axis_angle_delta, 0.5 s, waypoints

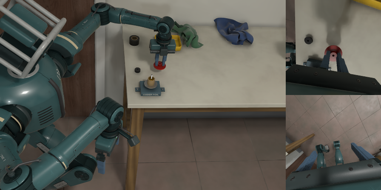R 391 -143 208, 0 0 -100, 0 -100 0, 110. L 386 523 65, -1 0 -100, 92 40 -1, 21. Base. Camera 639 -820 1205, -16 69 -71, 95 30 8

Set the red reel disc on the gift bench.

right position: 0.0 0.0 0.0
left position: -0.1 0.4 -4.8; rotation: 0.48 -0.47 -0.74 0.6; gripper: 1.6
base: 0.0 0.0 0.0
